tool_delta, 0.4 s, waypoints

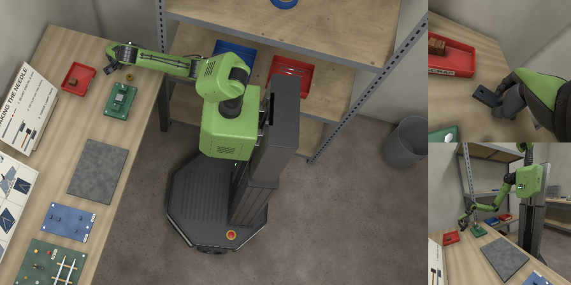R -290 1757 1016, 1 100 1, -62 0 79, 27, tips 15 24 125, 24 66 126, 6 66 126, -10 40 66. Base. Camera 1774, 6 93 36, 100 -7 0

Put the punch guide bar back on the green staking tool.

R500500501500500500483t504537484i497480492m499483491r500500497 B500500500
